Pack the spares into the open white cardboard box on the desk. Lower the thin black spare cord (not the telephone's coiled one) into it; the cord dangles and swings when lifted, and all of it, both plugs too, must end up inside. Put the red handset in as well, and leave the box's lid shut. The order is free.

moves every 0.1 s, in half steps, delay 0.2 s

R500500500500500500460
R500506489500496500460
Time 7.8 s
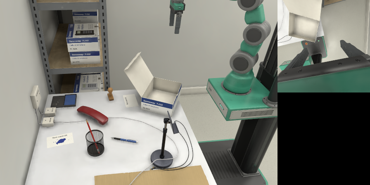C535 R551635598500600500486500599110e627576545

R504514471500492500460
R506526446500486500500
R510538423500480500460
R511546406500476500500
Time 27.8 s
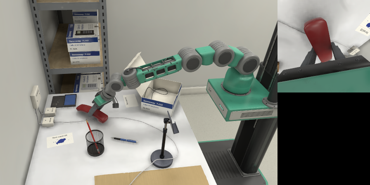C535 R438725516448584512447479418048e561641522

R566436483499524497500
R586456479502530496500
R599460474502532496500
R608464474502532496500
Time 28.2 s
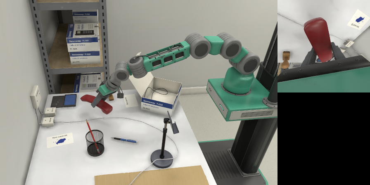C535 R447708514449584515441478422048e568623520

R606464473502532496500
R608464474502532496500
R609464476501532498500
R610466483501534498500
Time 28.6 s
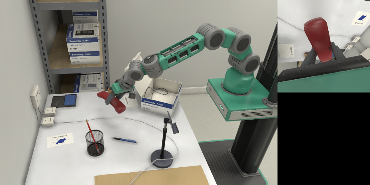C535 R468700508454585527425479437048e580609514

R613470491502538496500
R609474500502540496500
R605478514502540496500
R602484532502540496500
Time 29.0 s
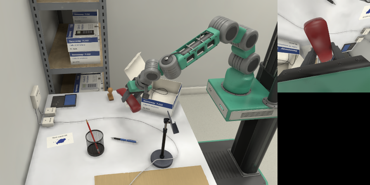C535 R490693504462585537412480456048e591600510

R598490550502540496500
R587498571502540496500
R575506588502538496500
R563514600502536496500
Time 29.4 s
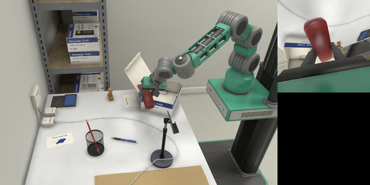C535 R511689510475585546403481482048e600594511

R550518605502534496500
R542520608501534498500
R538522607503532499500
R536520597503532499500
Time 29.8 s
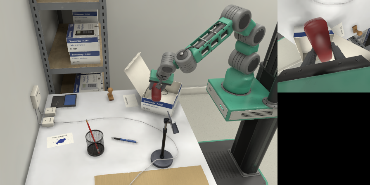C535 R524691529489585551402483507048e603590519

R532520582501532498500
R524526565501522498500
R518532548
R510522526
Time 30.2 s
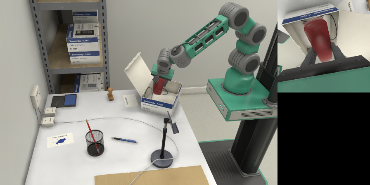C535 R532696549502585552406484529048e603590525

hold
hold
hold
hold
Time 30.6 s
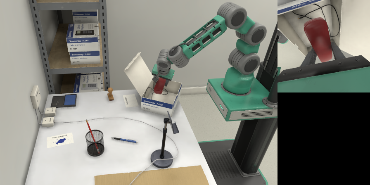C535 R534700555504585553407484533048e602590527

R500522500
R498546499
R500564500
R500570500
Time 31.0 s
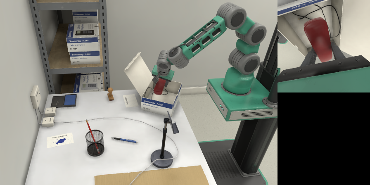C535 R534703556504585553407484533048e601591527

R500570500
R500568500
R500556500
R501544498
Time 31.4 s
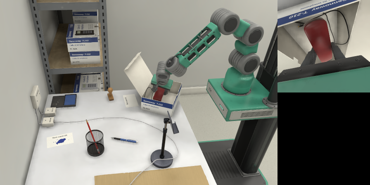C535 R534718556504585553407484533048e595597525

R500538500
R500534500499500502518
R500522500
hold
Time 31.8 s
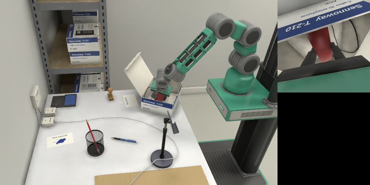C535 R534727556504585553407484533048e591602524

hold
hold
hold
hold
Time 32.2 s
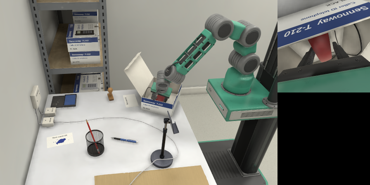C535 R534729555504585553407484533065e590603524

hold
hold
R500472500
R500442500
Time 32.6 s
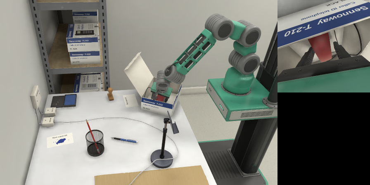C535 R534729555504585553407484533066e590603524

R497412501
R491402505498500499460
R475398513492500499460
R461404520485500500460
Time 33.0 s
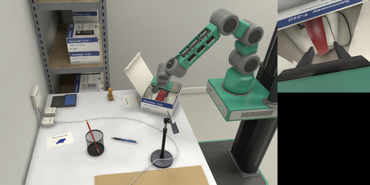C535 R534716556503585552407483533066e595597525

R446408524480500500500
R442412527478500499460
R440416528478498501460
R437416529478498501462
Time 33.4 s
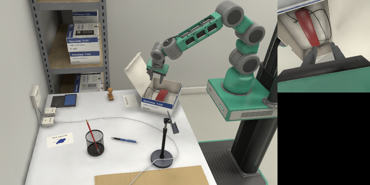C535 R525696560503591542407487534043e600590531

R435416528478498501500
R433420527475500502500
R430426530475500502500
R427434531475498502500
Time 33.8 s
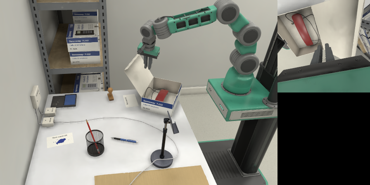C535 R512679565502596526407493535007e597588537

R427456527479498502500
R433478523484498502500
R436490520487500501500
R432516520487500501500e424576523
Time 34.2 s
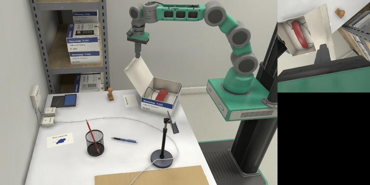C535 R498667571501599510406497535000e587593543

R430548519487500501500
R448570514490498502500
R477574507
R496552500
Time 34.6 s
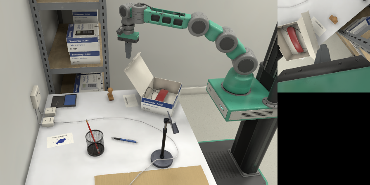C535 R484672576501600501406501534000e572609549

R498522499
hold
hold
hold
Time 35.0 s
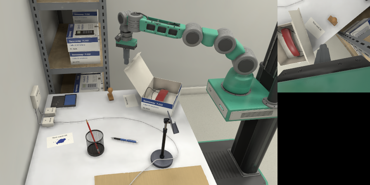C535 R483681576500600500406500534000e567622549

Re509496504
Re515496506
Re517498510
hold
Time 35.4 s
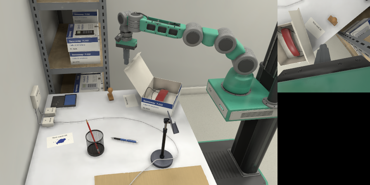C535 R483681576500600500406500534000e567622549

hold
R521494492
R542488484
R560480478503500499500
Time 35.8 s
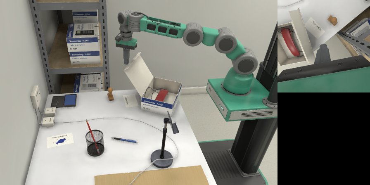C535 R483681576500600500406500534000e567622549

R565478476503500497500
R572478475504500495500
R576480472506500496500
R578486473506500496500e634410498
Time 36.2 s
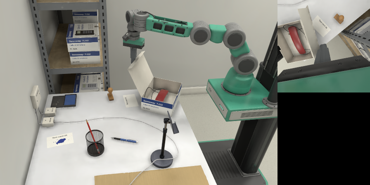C535 R495677572500600501406499534000e575618546

R578490471506500496500
R596500462503500497500
R610508450505500498500
R602520458508500497500
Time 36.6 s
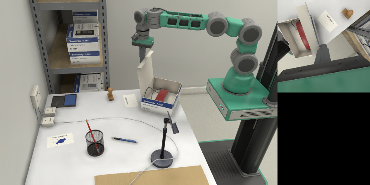C535 R509674567502600506406500534000e592606543

R599534465506500496500
R598550467504500495500
R590564470503500497500
R575582474
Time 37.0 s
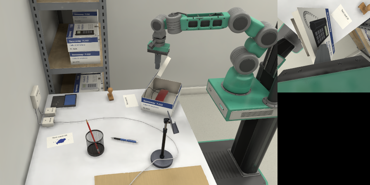C535 R530679559503599511406499534000e615599539

R564588478
R549590482
R532584486
R519568491
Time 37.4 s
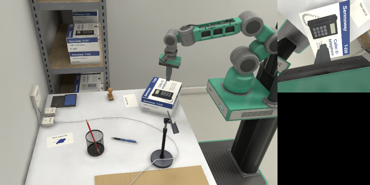C535 R545696553504599513406499534000e630603538

R511550496
R505536498
R503530499
R502520501
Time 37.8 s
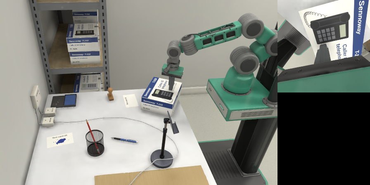C535 R549709552504599512406500534000e631606538

hold
hold
R500476500500500500540
R500444500500500500540
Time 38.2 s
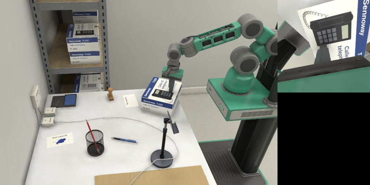C535 R549712552504599512406500534000e630606538

R499412502500500500540
R500396500500500500540
R497498501500500500540
R500498500500500500540
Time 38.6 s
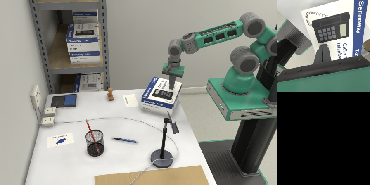C535 R549706552504599512406500534004e632604538

R500498500500500500540
R500500500500500500540
R500500500500500500540
R500498500500500500540
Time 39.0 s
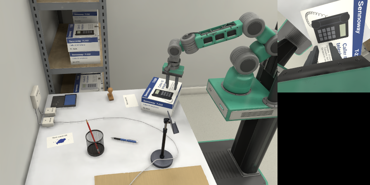C535 R549706552504599512406500534040e632604538

R500498500500500500540
R500500500500500500540
R498500499500500500538
hold
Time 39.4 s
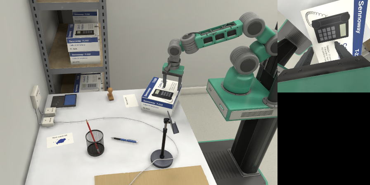C535 R549706552504599512406500534076e632604538

hold
hold
R479490504
R456480507
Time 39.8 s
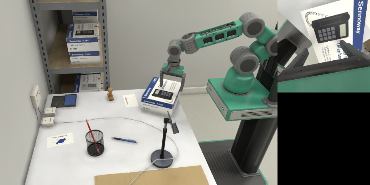C535 R549706551504599512406500534110e632604538

R435466508
R430454510
R431436509
R439428508
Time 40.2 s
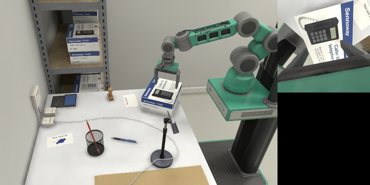C535 R539701553505599512406500534110e625604538

R447418507
R454422506
R460428506
R470446504
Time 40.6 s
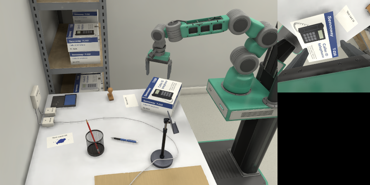C535 R527686555504599512406500534110e615601538

R481468503
Re496484498
R500500500
hold
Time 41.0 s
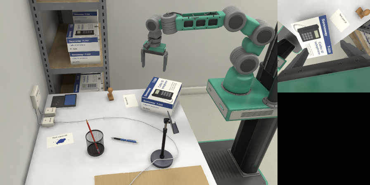C535 R522676555504599512406500534110e608598538

hold
hold
hold
hold
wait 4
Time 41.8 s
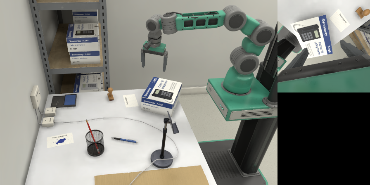C535 R522676555504599512406500534110e608597538

hold
hold
hold
hold
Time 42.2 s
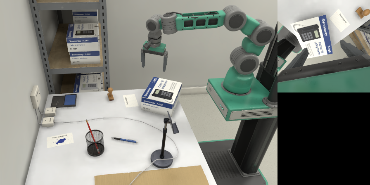C535 R522676555504599512406500534110e608597538

hold
hold
hold
hold
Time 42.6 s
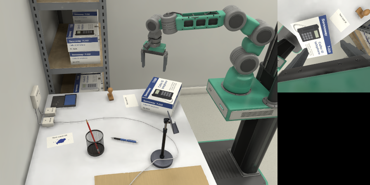C535 R522676555504599512406500534110e608597538

done
